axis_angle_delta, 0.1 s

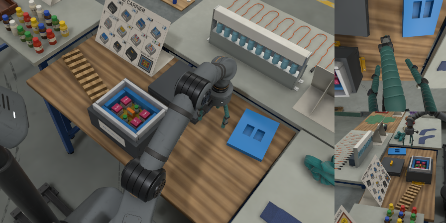R 671 130 185, 3 0 -100, 75 -66 2, 98. Base. Camera -89 -248 1345, 45 38 -81, 65 -76 2

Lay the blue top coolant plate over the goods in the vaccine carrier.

position: 2.5 -4.6 -0.4; rotation: 0.01 -0.08 -1.00 6.5; gripper: 10.8
